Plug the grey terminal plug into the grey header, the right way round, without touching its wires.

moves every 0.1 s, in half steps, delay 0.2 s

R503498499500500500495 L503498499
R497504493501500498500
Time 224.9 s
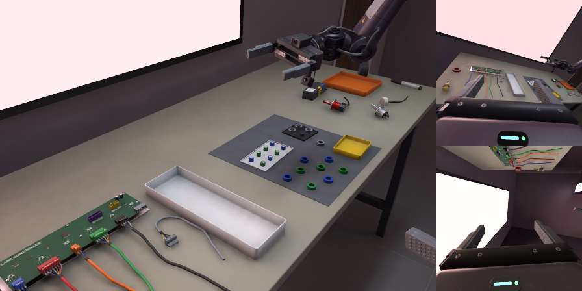C530 R529560453418507442558516420110e619491469 L531556299448512585581474553110e641567233

R487514483503502495485
R472528466505504489500
R457540452506504483473
R450550444508504479500 L502500497
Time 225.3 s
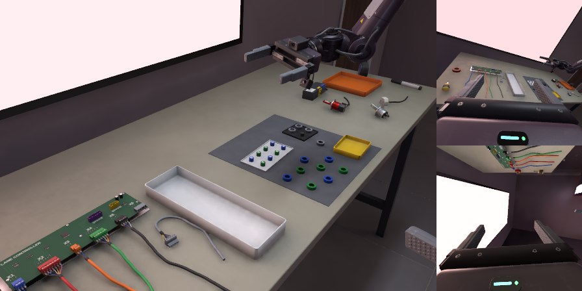C530 R526562450418510444557516420105e618491469 L531556299448512585581474553110e641567233

R446558440510506478488
R445562437509506475500
R445562437509506475495
R444562439510506478500
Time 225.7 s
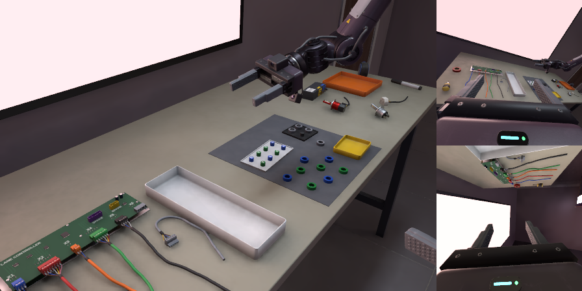C530 R514574438419527447557511418072e610490469 L531556299448512585581474553110e641567233

R446562440510506478500
R448564441509506475500
R448564441508506477500
R448564441510506478500
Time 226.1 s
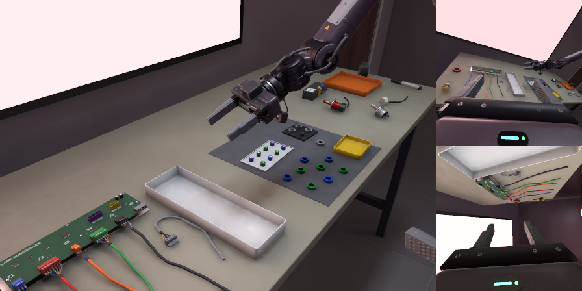C530 R501589424424544453555506417067e602498471 L531556299448512585581474553110e641567233

R451566443510506478500
R455560448508506479500
R461552454509504482500
R470544462507504485500
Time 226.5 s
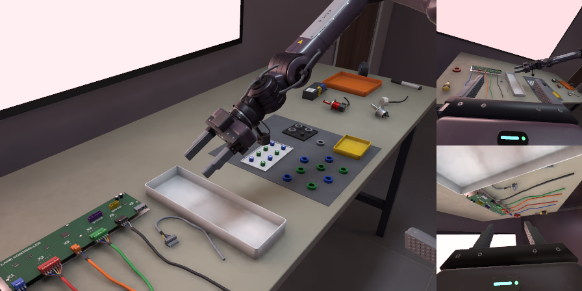C530 R489604411431559459552502415067e591515472 L531556299448512585581474553110e641567233

R476534471505504489500
R485524479503502492500
R491514485502500494500
R497508493
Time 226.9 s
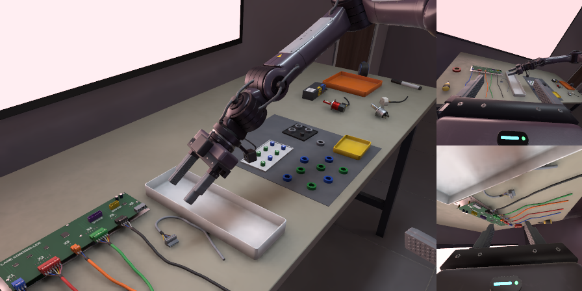C530 R481614404436568464550500413067e582530469 L531556299448512585581474553110e641567233

R499500497
hold
hold
hold
hold
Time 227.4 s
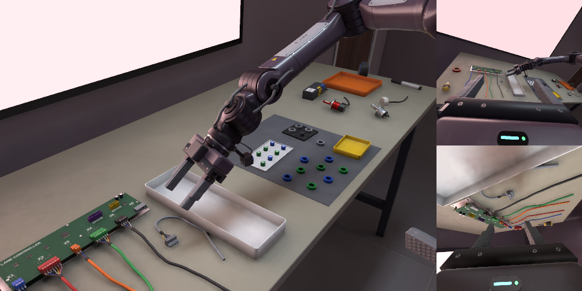C530 R480615402438569464550500413067e579533467 L531556299448512585581474553110e641567233

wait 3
R504498500
hold
hold
R503498499502500501497
R503502499505500496500
R502506497506498490500
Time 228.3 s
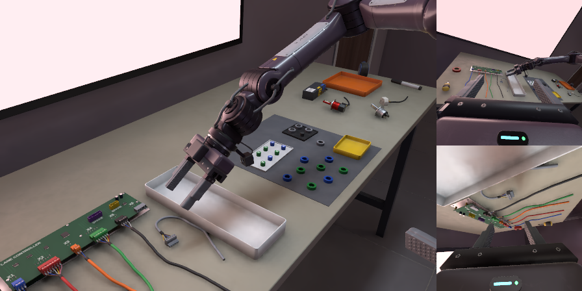C530 R480615402438569464550500413067e579533467 L531556299448512585581474553110e641567233

R499512494512496481494
R499520494518496476487
R499520494522494473500
R500522496523494472494e442522456
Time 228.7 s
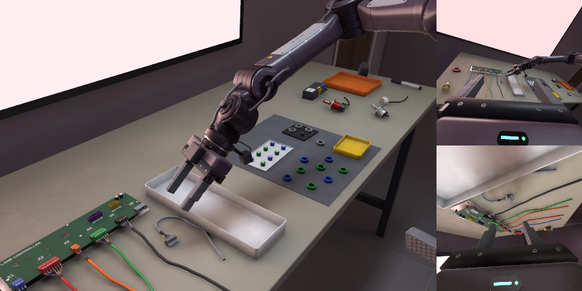C530 R480617402444576467551501414058e577535465 L531556299448512585581474553110e641567233

R500522496521494471500e438520449
R500520496524494470493e435524438
R502522497524494470500
R500522496522494469493
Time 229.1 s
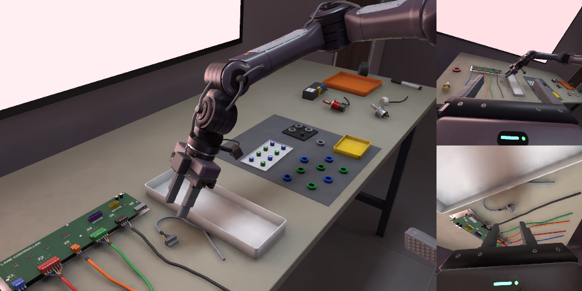C530 R480622401460589477555503416045e566541457 L531556299448512585581474553110e641567233

R502520497522492469500
R502518497524492470494
R500518496523494472500
R500518496522494473495
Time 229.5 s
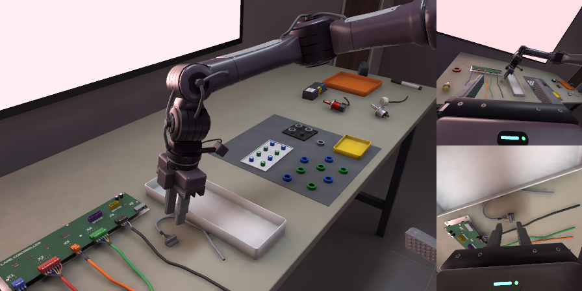C530 R479627400483598491560503420031e552544441 L531556299448512585581474553110e641567233

R504516498518496479500
R504516498512496484500
R504516500509498489500
R503512502506500494500
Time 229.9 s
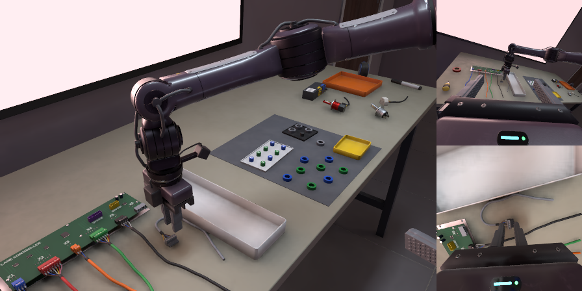C530 R479632399507599508565502424020e541542417 L531556299448512585581474553110e641567233

R505512503503500499500
R504512500501500503500e502504463
R505516503e505506470
R508512503e503508488
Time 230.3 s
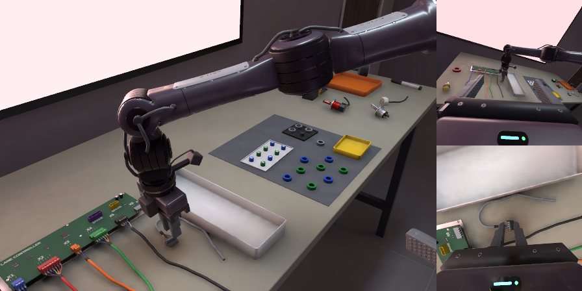C530 R478636399512598513566502425020e538542399 L531556299448512585581474553110e641567233

R511512505e504508498
R508508505500500500500e503504488 Le492500502
Re503502488 Le494502501
R507498500
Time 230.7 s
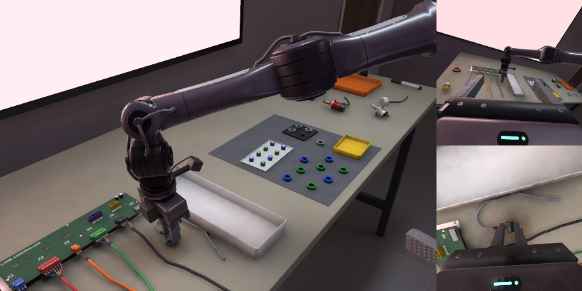C530 R478639399511599513566502425020e538543396 L531556299448512585581474553110e641568233

Re503500499
Re502500497 Le493500500
Re503500495 Le493500500
Re502500494 Le493500500
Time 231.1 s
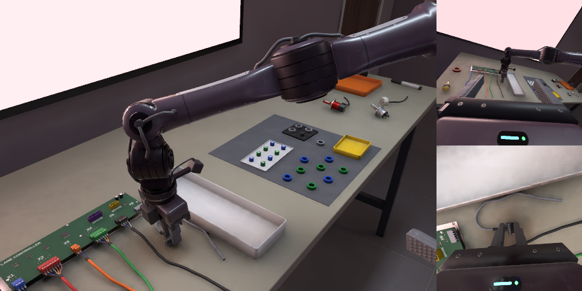C530 R478640399511599513566502425020e539543395 L531556299448512585581474553110e641568233

Re502500494 Le493500500
Re502500494 Le493500500
R509496501500500500500
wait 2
R508498503499500502500e502510527
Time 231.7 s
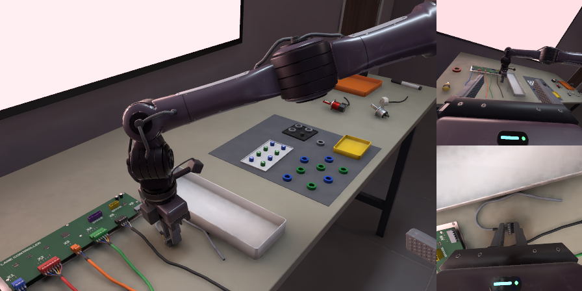C530 R478640399511599513566502425020e539543395 L531556299448512585581474553110e641568233

R509498501499500502480e503514540
Re504510524
Re501502503
Re499498494
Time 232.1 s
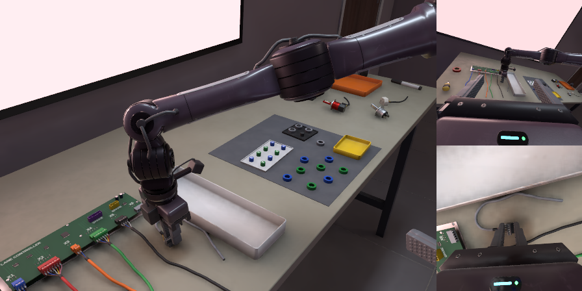C530 R478640399511599512566502425020e539545400 L531556299448512585581474553110e641568233

Re498496489
hold
hold
R508496503
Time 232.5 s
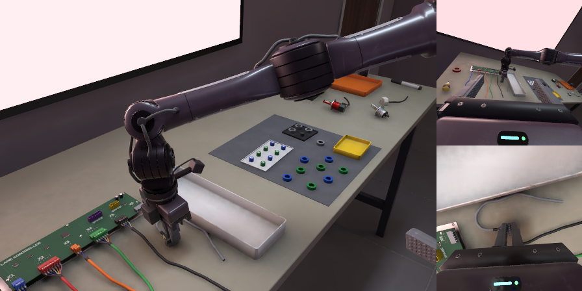C530 R478640399511599512566502425009e539546402 L531556299448512585581474553110e641568233

hold
hold
hold
hold
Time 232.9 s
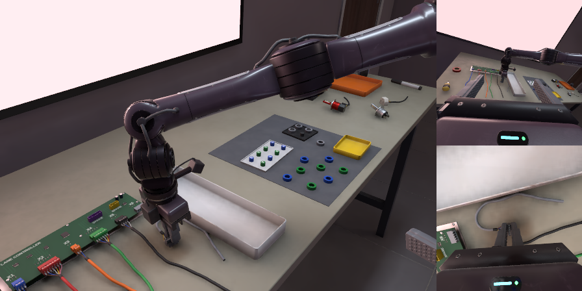C530 R478640399511599512566502425009e539546402 L531556299448512585581474553110e641568233

R507480500e498492511
R507462500501502503500e497486538
R504442505500510507500e500478567
R503430507497518512500e502466579
R501424506495522516500e506454577
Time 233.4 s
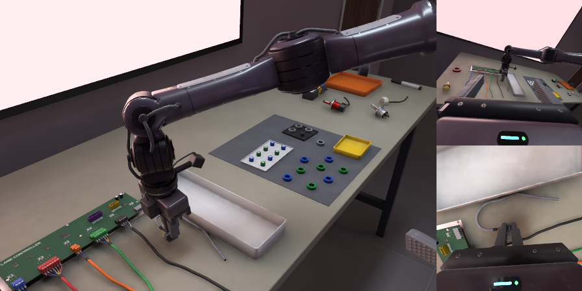C530 R478635399509599513565504424009e539544407 L531556299448512585581474553110e641568233

R500424504496526517500e510452563
R496422502497530519500e510456551
R495424504497532519500e513454546
R494436506495532518500e511460535
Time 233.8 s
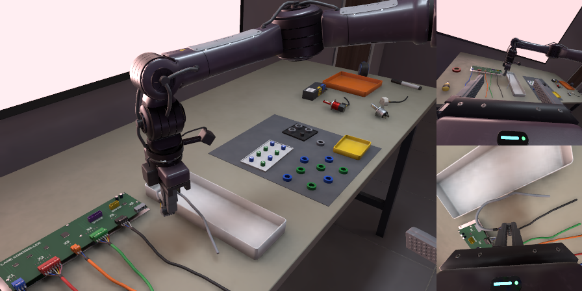C530 R477618401498600509548509413009e541535426 L531556299448512585581474553110e641568233

R494448506495532516500e510464525
R494464506494532513500e506468516
R494478506491532511500e504474512
R498490503493520507500e501488506
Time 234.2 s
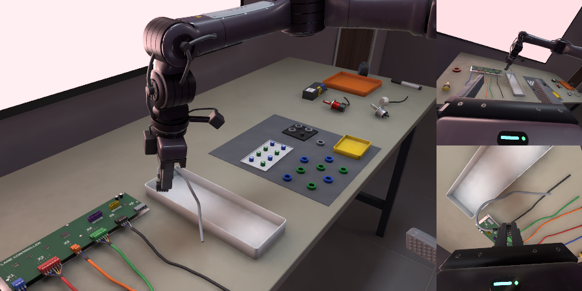C530 R476605402487599508524511404009e544526436 L531556299448512585581474553110e641568233

R502496501e497496498
hold
R503498499500500500500
hold
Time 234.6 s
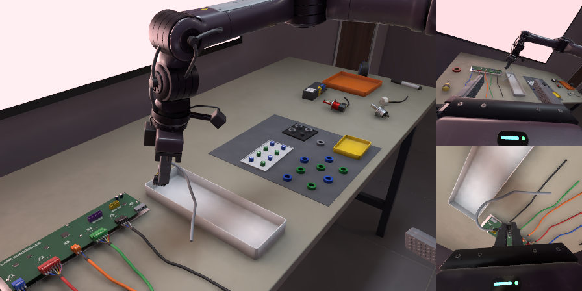C530 R475604402484598506512508401009e546522439 L531556299448512585581474553110e641568233

R502498501499504502500
R499498502495518504500
R497498505491530506500
R496498507490534508500
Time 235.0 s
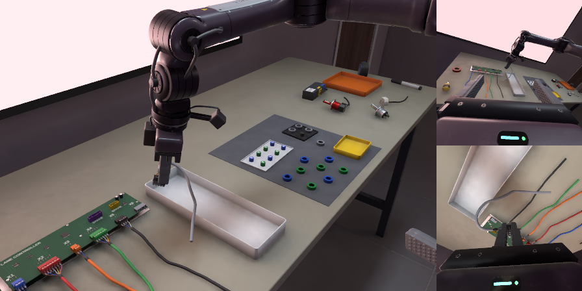C530 R474604402483598506508507401009e546522439 L531556299448512585581474553110e641568233

R496498507489534510500
R494498506489534510500
R494498506490534508500
R496498507490532508500
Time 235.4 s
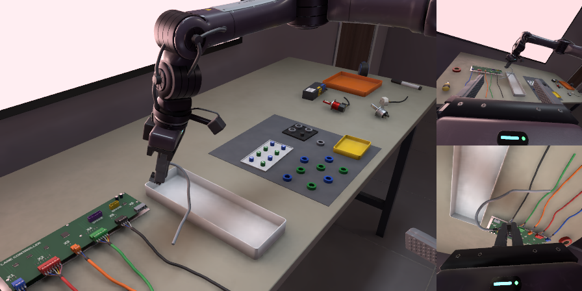C530 R473604404478598503482499402009e548524442 L531556299448512585581474553110e641568233

R496498507490534508500
R496496507488534507500
R496498507488534507500
R496498507490534505500
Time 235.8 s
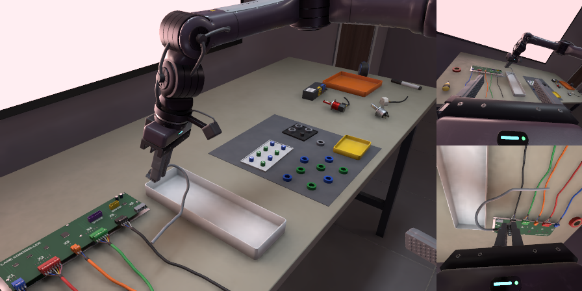C530 R471604405473596502457490410009e550525445 L531556299448512585581474553110e641568233

R496498507489534502500
R497498505488534500500
R497498505487534499500
R497498505487534499500
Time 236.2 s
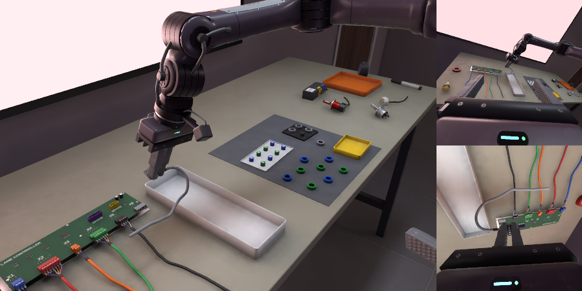C530 R470604406471596501438482424009e551526446 L531556299448512585581474553110e641568233

R498498506487534499500
R498498506488534497500
R498498506488534497500
R497496505487532499500
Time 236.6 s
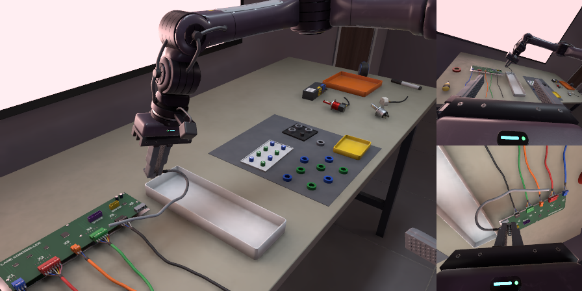C530 R469604408472596499418476448009e551528446 L531556299448512585581474553110e641568233

R497498505487532499500
R497500505487534499500
R498504506488534497500
R497510505489534495500
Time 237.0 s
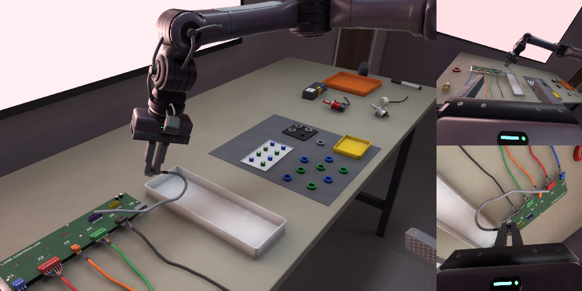C530 R467604409473596496408473470009e551529446 L531556299448512585581474553110e641568233

R497518505489534495500e490504486
R498528506490534494500
R497536505488534492500
R498544506489532491500
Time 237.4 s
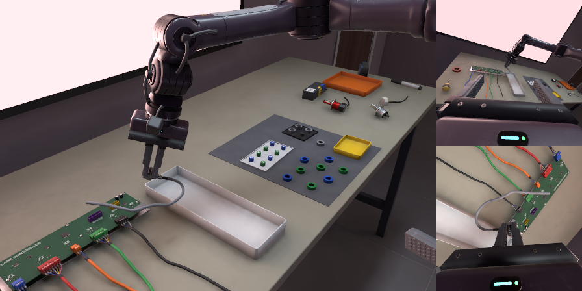C530 R466607411475597494403475501009e550530445 L531556299448512585581474553110e641568233

R500546504489532491500
R500546504489534491500
R500546504491534492500
R500546504492532490500
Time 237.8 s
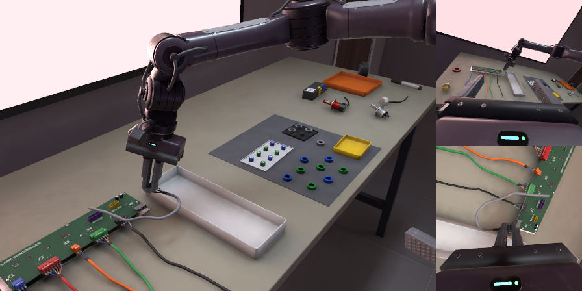C530 R465617412481598491405484528009e548534440 L531556299448512585581474553110e641568233

R497544505492530490500
R498538503491528492500
R501530503493524493500
R502524501494518494500
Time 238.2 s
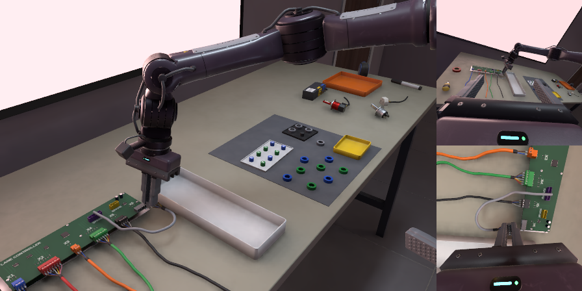C530 R464628413486598489414494551009e545539432 L531556299448512585581474553110e641568233

R502518501495514497500
R503510502498510499500
R506506502498506499500
hold
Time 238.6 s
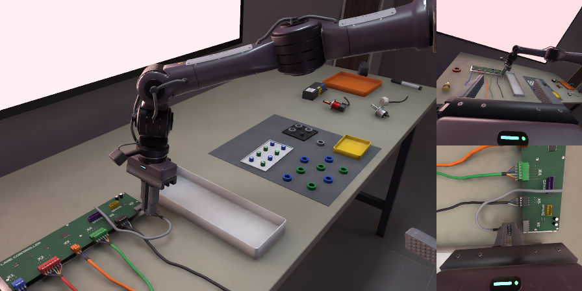C530 R463634414488598486422500562009e542542424 L531556299448512585581474553110e641568233

hold
hold
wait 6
R508496498
hold
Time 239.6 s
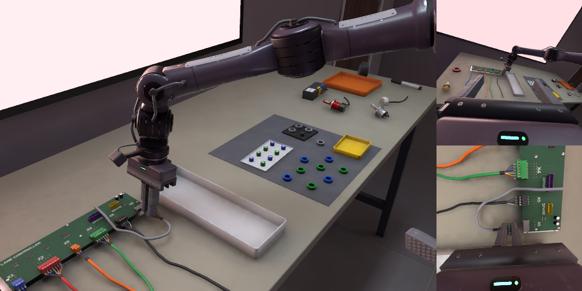C530 R463634414489598486423500564009e541542422 L531556299448512585581474553110e641568233

hold
hold
hold
R507496497 L503504499
Re501504503 L503510499e494510501
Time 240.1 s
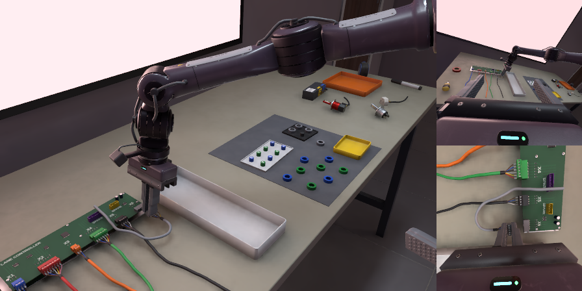C530 R463634414489598486423500564009e542542423 L531556299448512585581474553110e641568233

R507496500e502510508 L504518500e494520501
Re499516509 L504524500e496526500
Re500518507 L503526499e494530498
Re499520509 L503532499e493534500
